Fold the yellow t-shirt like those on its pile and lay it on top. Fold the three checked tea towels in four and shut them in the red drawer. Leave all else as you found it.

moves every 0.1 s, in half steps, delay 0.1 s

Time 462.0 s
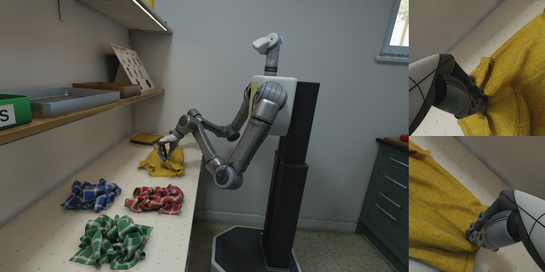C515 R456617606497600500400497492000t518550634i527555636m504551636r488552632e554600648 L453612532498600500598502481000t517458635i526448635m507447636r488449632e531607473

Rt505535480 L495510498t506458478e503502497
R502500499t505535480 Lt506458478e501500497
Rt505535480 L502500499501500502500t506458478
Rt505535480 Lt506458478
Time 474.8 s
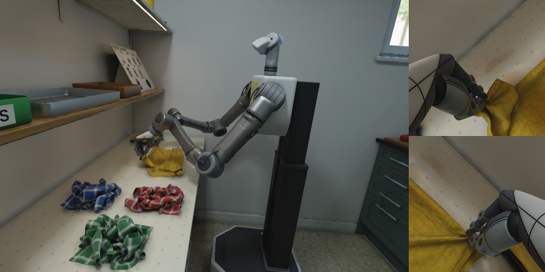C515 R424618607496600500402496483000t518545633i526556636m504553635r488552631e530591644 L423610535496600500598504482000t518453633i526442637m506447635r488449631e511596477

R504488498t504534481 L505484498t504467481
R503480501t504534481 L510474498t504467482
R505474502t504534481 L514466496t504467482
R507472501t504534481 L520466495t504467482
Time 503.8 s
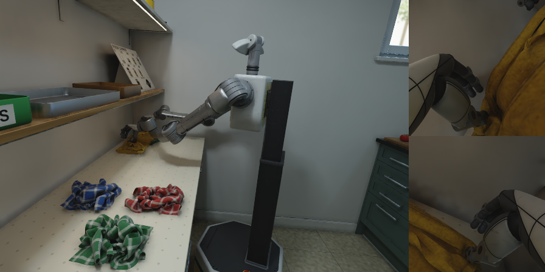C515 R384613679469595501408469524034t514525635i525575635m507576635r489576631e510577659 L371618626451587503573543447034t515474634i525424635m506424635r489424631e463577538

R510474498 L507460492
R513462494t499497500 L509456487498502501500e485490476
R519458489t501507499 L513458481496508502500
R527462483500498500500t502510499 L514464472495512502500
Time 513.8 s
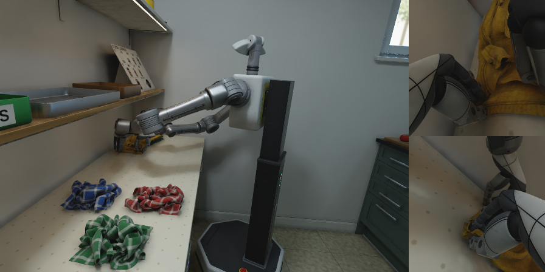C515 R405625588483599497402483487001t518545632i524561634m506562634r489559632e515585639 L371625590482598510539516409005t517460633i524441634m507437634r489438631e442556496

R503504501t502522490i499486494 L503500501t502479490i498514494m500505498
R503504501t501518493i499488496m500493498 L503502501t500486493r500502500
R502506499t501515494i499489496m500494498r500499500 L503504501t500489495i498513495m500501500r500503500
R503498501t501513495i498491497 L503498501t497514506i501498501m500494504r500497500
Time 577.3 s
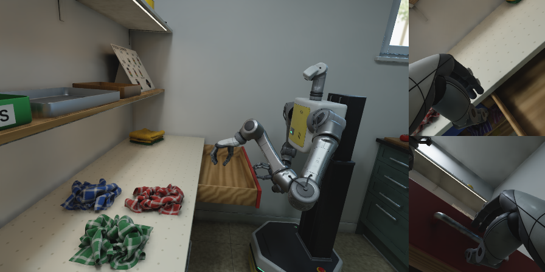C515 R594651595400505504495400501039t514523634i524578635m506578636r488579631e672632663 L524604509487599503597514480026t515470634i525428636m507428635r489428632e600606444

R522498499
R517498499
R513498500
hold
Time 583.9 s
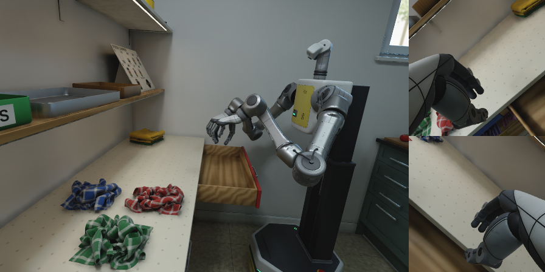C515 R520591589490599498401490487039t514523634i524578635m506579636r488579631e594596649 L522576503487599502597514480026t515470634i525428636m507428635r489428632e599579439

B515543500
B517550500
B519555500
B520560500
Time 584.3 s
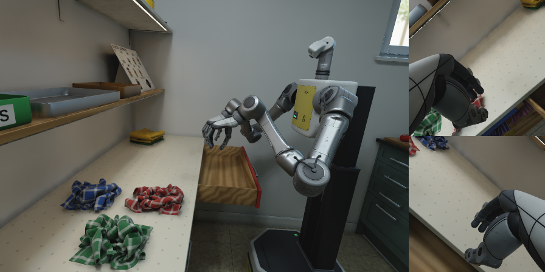C515 R513591569490599498401490487039t514523634i524578635m506579636r488579631e588596631 L515576483487599503597514480026t515470634i525428636m507428635r489428632e592579421

B521563500
B522565500
B523566501
B523566501
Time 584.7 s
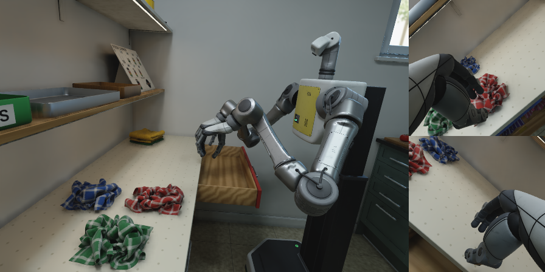C515 R503591541490599499401490487039t514523634i524578635m506579636r488579631e579596604 L506576455487599503597514480026t515470634i525428636m507428635r489428632e583579394

B522564500
B521561500
B520558500
B518553500
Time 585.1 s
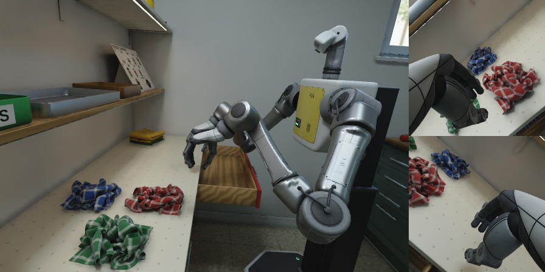C515 R494591513490599499401490487039t514523634i524578635m506579636r488579631e569596576 L497576427487599503597514480026t515470634i525428636m507428635r489428632e574579366

B516548500
B514541500
B512533500
B509525500
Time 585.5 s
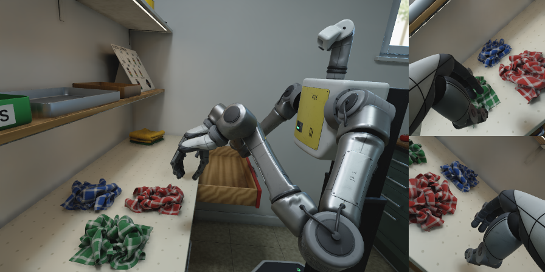C515 R487591493490599499401490487039t514523634i524578635m506579636r488579631e562596555 L490576408487599503597514480026t515470634i525428636m507428635r489428632e567579345

B505517500
B502508500
hold
hold
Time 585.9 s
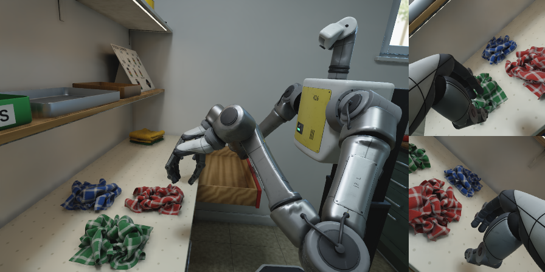C515 R485591487490599499401490487039t514523634i524578635m506579636r488579631e560596547 L488576402487599503597514480026t515470634i525428636m507428635r489428632e564579337

hold
hold
hold
hold
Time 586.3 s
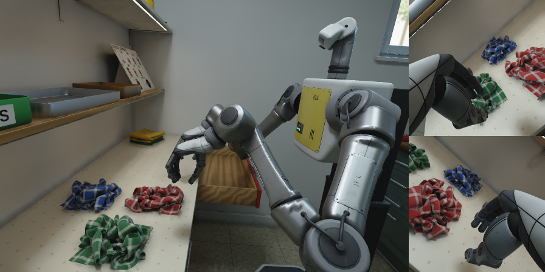C515 R485591487490599499401490487039t514523634i524578635m506579636r488579631e560596547 L488576402487599503597514480026t515470634i525428636m507428635r489428632e564579337

hold
R501504497500498500500t500501500m500499500 L500506515t500501500
R500508491499496498500r500497500 L500518529499500498500t499504500i500496500m500496500r500496500
R498516486501492497500t500507499i500496499m500498499 L498530543498498496500
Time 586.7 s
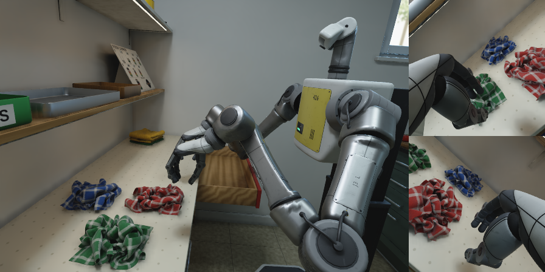C515 R485592487490600499402490486039t514523634i524578635m506578636r488579631e560596547 L488577404487599503597513480026t515471634i525428636m507428635r489427632e564579338

R496520482501490497500t500501500i500499500m500498500r500499500 L497540552498498496500
R498526481501490497500t500503500i500499500r500499500 L495548557500500496500
R497530479501490497500t500508498i500496499m500497499 L495552557499500494500
R497532479501488497500t500501500i501500500m500499500 L495554553498498495500
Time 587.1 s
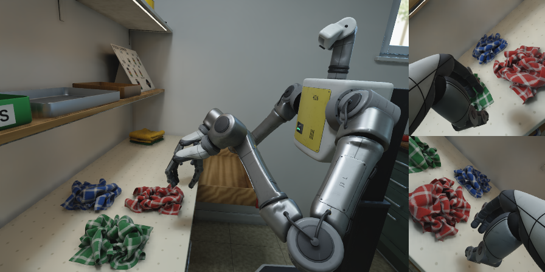C515 R484597483493600499403493479033t515527634i524576635m506576635r488576631e560596546 L487587415491600502598509480034t514474634i525424636m507424635r489424632e561584346

R498534481498488496500t500497500i500500501 L494556549498498496500
R496536482498488496500t499495501m500501501r500501500 L492560545500498496500
R496538482501488497500 L493562543500498496500
R497538484502490499500 L493564538
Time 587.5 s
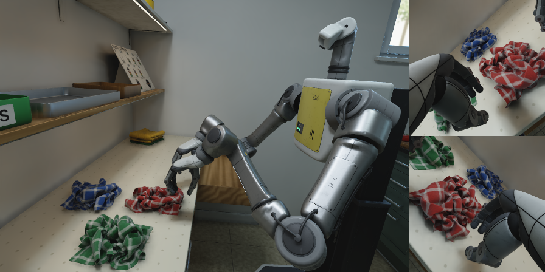C515 R483605478496600499405496470033t515526634i525576636m506575636r488576631e560597545 L485600425495600501598505482034t514474634i525424636m507424635r489424632e559589355

R496540486500492500500 L492562535499500498500
R497538488498494501500 L492558526
R498534490498496501500 L492554521
R499526492500496500500 L495542513
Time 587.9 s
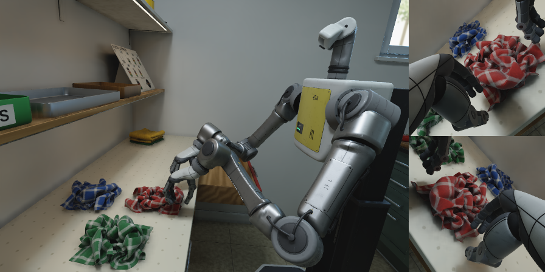C515 R482614475497600499407496464033t515526634i524575636m506576636r488577631e562598545 L483614432497600500598503482034t514474634i525424636m507424635r489424632e561594362

R499518494 L497528508e503504503
R501510497 L500514504
hold
hold
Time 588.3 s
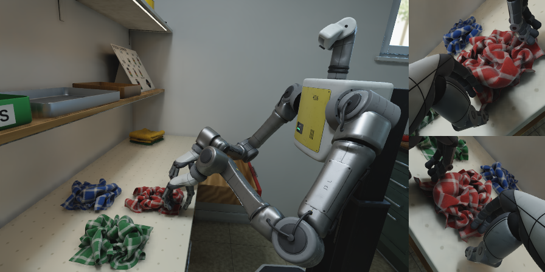C515 R482618474497600499407497463033t515526634i524575636m506576636r488577631e563599544 L482619434497600500598503482034t514474634i525424636m507424635r489424632e562595363

hold
R502502499 L502500499
R501508497 L500504500
R501510497 L501506502
R501510497 L501506502
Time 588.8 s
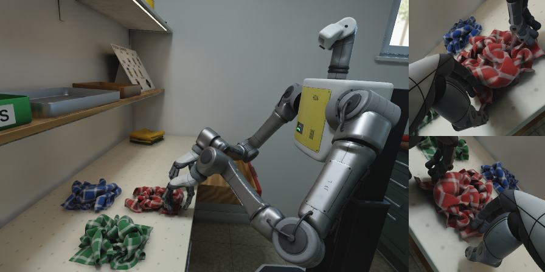C515 R482618474497600499407496463033t515526634i524575636m506576636r488577631e564599544 L482620434497600500598503482034t514474634i525424636m507424635r489424632e562595363

R501510497 L501504502
R501510497 L501504502
R501504497
L502500499
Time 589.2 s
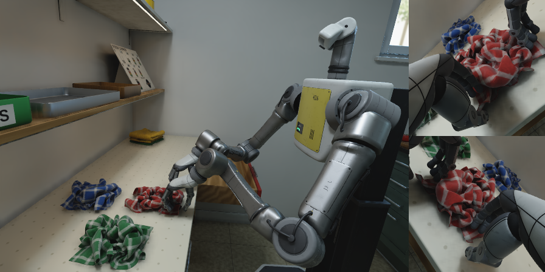C515 R481621473497600499407497463033t515526634i524575636m506576636r488577631e564600543 L482621434497600500598503482034t514474634i525424636m507424635r489424632e563596364

hold
hold
hold
R501504502 L500502500
R500514500 L500512500
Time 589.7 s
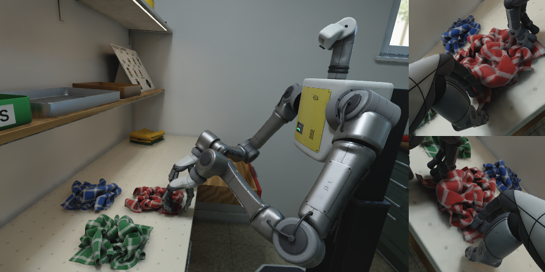C515 R481621473497600499407496463033t515526634i524575636m506576636r488577631e564600543 L481622434496600500598503482034t514474634i525424636m507424635r489424632e563596364

R502520499 L503518501
R502518499 L503518501
R503514501 L502514499
R503508501 L502508499
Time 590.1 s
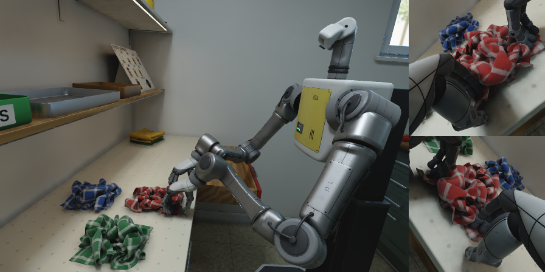C515 R481625473497600499407496463034t514526634i524575636m506576636r488577631e566601543 L481625434497600500598503482034t514474634i525424636m507424635r489424632e564597364

R503508501
hold
R502506499
Rm501500499
Rt500499501
hold
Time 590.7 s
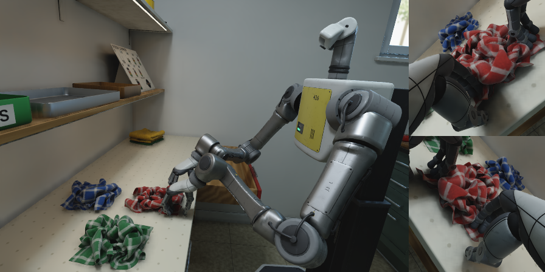C515 R481625473497600499407497463033t515526634i524575636m507576635r488577631e566601543 L481625434497600500598503482034t515474634i525424636m507424635r489424632e564597364

hold
Rt500502500i500496499m499499500r500498500 Lt500497501i500503500m500503500r500503500
R503504501t501505500i500492500m499495501r500494500 Lt501494501i500507500m500506500r500507500
Rt501508500i500490500m500492501r500491500 Lt502491500i500510500m500509500r500510500
Rt502511500i500492500m500489500r500490500 L500504500t502488500i500508500m500510500r500511500
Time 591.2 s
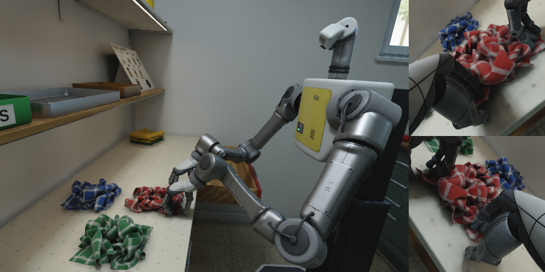C515 R481625473497600499407497463028t515527635i525570636m506573635r488573631e566601543 L481625434497600500598503482028t515473635i525429636m507428636r489428632e564597364

Rt502512500i500495500m500494500r500495500 L500504500t502491499i500506500m500506500r500506500
Rt501509499i500496500m500494500r500495500 Lt502490499i500505500m500505500r500504499
Rt501507499i500498500m500499500r500496500 L500502500t501492498i500503499m500501499r500503500
Rt502515496i500494498m500497499r500493500 L500502500t502485496i499506498m500503499r500506500
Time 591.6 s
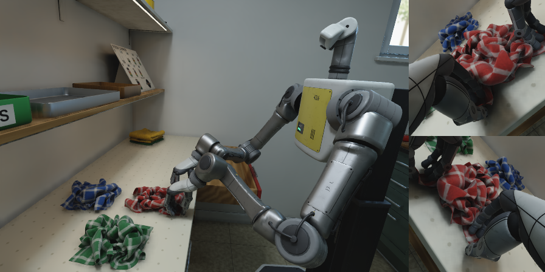C515 R482625473497600499407497463017t515530636i525563636m507564636r488564631e566601543 L482625434497600500598503482014t515468635i525437636m507437636r489437631e564597364

R499504498t502520494i499492497m500496498r500493500 Lt502480493i499510496m500505498
Rt503521494i499492497m500496498 L503502501t502483494
Rt501511496m500497499 L503502501t500490497i499506498
Rt500510497 Lt500491497i499505498
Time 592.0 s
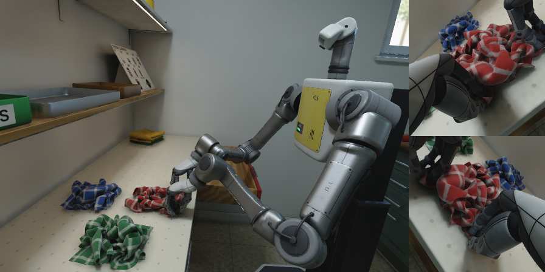C515 R481625473497600499407497463000t518544632i524558634m507561634r488557631e566601543 L481625434496600500598504482000t518455632i525441634m507439635r489442632e564597364

R503504501t500508497 Lt500493498r500501500
Rt500506498 Lt500495498i499504498
R503506501t500505499i499496499 Lt500497499i499503499m499502499
Rt500503499i499497499 Lt500498500
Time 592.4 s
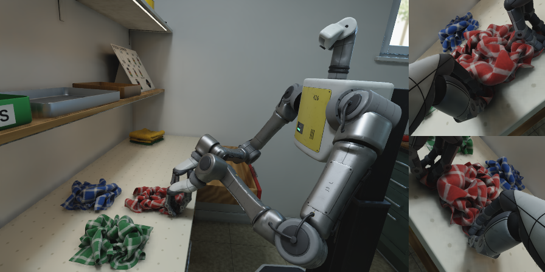C515 R481626473496600499407496463000t518545632i524558634m507561634r488556631e566601543 L481625434496600500598504482000t518456632i524441634m507440635r489443632e564597364

Rt500502499m500499500 Lt500498500m500501500
R501506502t499501499i500498499r500499500 Lt500498500i500502500
Rt499501500i500499500 Lt500498499r500501500
Rt500503500i500498500 L502502499t500497499m500501500
Rt501513495i499492497m500497499 Lt501486495i499508497m500504499
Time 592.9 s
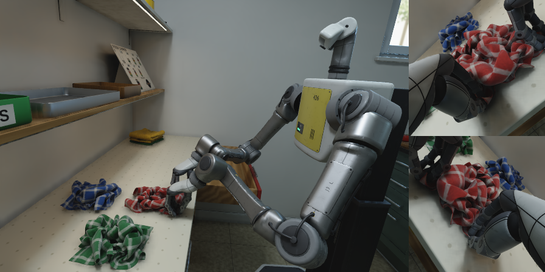C515 R481626473496600499407496463000t518544633i524558634m506560634r488556631e566601543 L481625434496600500598504482000t517457633i524441635m507440635r489444632e564597364

Rt503526488i498485494m499493497 Lt503473487i498515493m499508496
Rt504532483i497481491m499490496 Lt504467482i497519491m499510495r500501500
Rt503526485 Lt504467483
Rt503526485m500494497r500499500 Lt504468483i496519491
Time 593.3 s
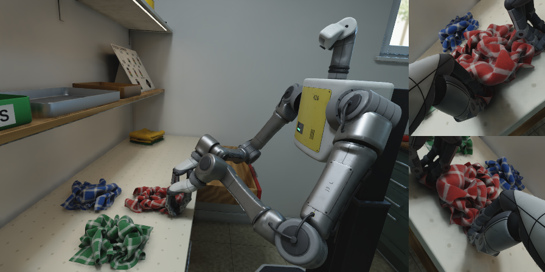C515 R481626473496600498407496463000t519551631i523557635m506555632r488556631e566601543 L481626434496600500598504482000t518455632i525442635m506444633r489445632e564597364

Rt503526485i499479490 Lt504468483i496520491r500501500
Rt503526486m500495498r500499500 Lt504468482m500508496
Rt503526485i499478490r500499500 Lt504468482r500501500
Rt503526485 Lt504468482m500509496r500501500
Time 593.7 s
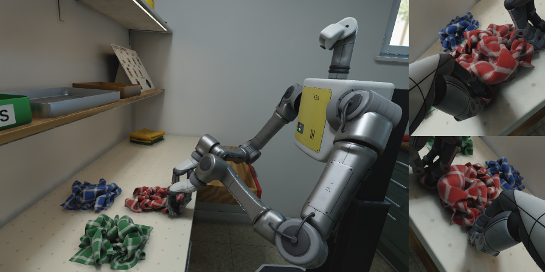C515 R481625473496600499407496463000t519551631i522558635m506553632r488554631e566601543 L481626434496600500598504482000t518454632i528443635m506444633r489446632e564597364

Rt503527485m500496498r500499500 Lt504468482
Rt503527485r500499500 Lt504467482
Rt503527485m500495498 Lt504467482i493519491r500501500
R504500498t503527485i495479490r500499500 L502496499t504467482
R504490500500502500500t503527485 L502486499t504467482m499509496
